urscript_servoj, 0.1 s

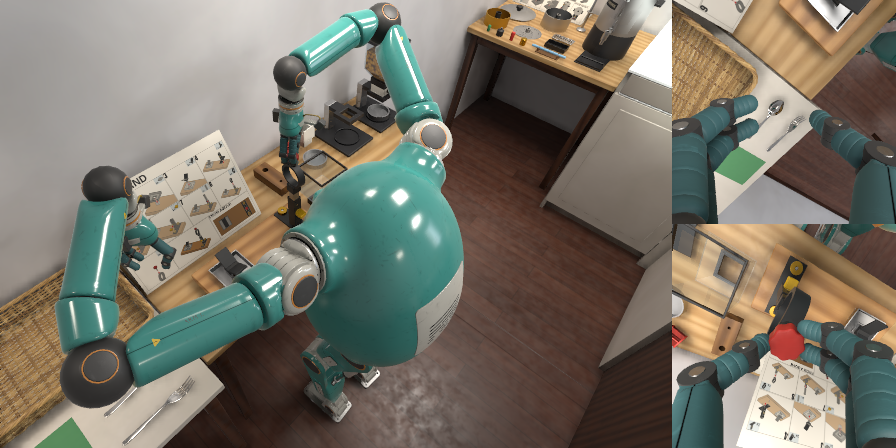R joints 126 55 -79 122 120 -83 -29, 311 -51 320, 0 2 -100, -51 86 2, 22, tips 0 -19 145, 12 19 146, -12 20 146. L joints -8 103 43 123 -66 101 -102, 295 384 303, 1 0 -100, -79 -61 0, 44, tips 0 31 146, 12 -30 147, -12 -30 147. Torso joints 468. Base. Camera -299 487 1059, 40 -48 -79, -73 -68 4
servoj([2.2051, 0.9668, -1.3854, 2.1234, 2.1008, -1.4492, -0.5064]) # right
rq_move(211) # right
set_thumb([0.000, -0.019, 0.145]) # right
set_index([0.012, 0.019, 0.146]) # right
set_middle([-0.012, 0.020, 0.146]) # right
servoj([-0.1351, 1.8029, 0.7501, 2.1537, -1.1542, 1.7556, -1.7769]) # left
rq_move(166) # left
set_thumb([0.000, 0.031, 0.146]) # left
set_index([0.012, -0.030, 0.147]) # left
set_middle([-0.012, -0.030, 0.147]) # left
set_torso([0.468])
set_base([0.000, 0.000, 0.0000])

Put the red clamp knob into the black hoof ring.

servoj([2.2691, 0.9736, -1.4717, 2.1240, 2.1322, -1.3939, -0.0663]) # right
rq_move(241) # right
set_thumb([0.000, 0.002, 0.136]) # right
set_index([0.012, 0.003, 0.139]) # right
set_middle([-0.012, 0.004, 0.140]) # right
servoj([-0.1397, 1.8084, 0.7410, 2.1519, -1.1553, 1.7470, -1.7802]) # left
set_torso([0.469])
